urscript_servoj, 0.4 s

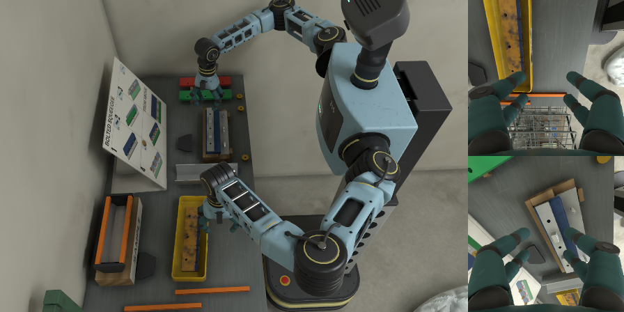R joints 67 70 -78 103 -96 77 54, 464 -318 119, 5 12 -99, -93 36 0, 45, tips 19 -29 131, 19 32 131, -19 34 131, -19 -33 131. L joints 107 57 -114 117 -87 77 -122, 424 217 175, 0 0 -100, -100 -1 0, 54, tips 19 35 131, 19 -35 131, -19 -35 130, -19 34 131. Torso joints 787. Base. Camera 412 704 1125, -3 -61 -80, -100 4 1
servoj([1.1746, 1.2180, -1.3637, 1.7976, -1.6673, 1.3371, 0.9361]) # right
rq_move(153) # right
set_thumb([0.019, -0.029, 0.131]) # right
set_index([0.019, 0.032, 0.131]) # right
set_middle([-0.019, 0.034, 0.131]) # right
set_ring([-0.019, -0.033, 0.131]) # right
servoj([1.8634, 0.9966, -1.9931, 2.0406, -1.5115, 1.3421, -2.1307]) # left
rq_move(131) # left
set_thumb([0.019, 0.035, 0.131]) # left
set_index([0.019, -0.035, 0.131]) # left
set_middle([-0.019, -0.035, 0.130]) # left
set_ring([-0.019, 0.034, 0.131]) # left
set_torso([0.787])
set_base([0.000, 0.000, 0.0000])

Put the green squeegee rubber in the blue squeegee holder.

servoj([1.2311, 1.1955, -1.4167, 1.5850, -1.6432, 1.4214, -0.2574]) # right
rq_move(183) # right
set_thumb([0.019, -0.023, 0.131]) # right
set_index([0.019, 0.023, 0.131]) # right
set_middle([-0.019, 0.025, 0.131]) # right
set_ring([-0.019, -0.025, 0.131]) # right
servoj([1.8609, 0.9945, -1.9943, 2.0396, -1.5137, 1.3394, -2.1292]) # left
set_index([0.019, -0.035, 0.132]) # left
set_middle([-0.019, -0.034, 0.131]) # left
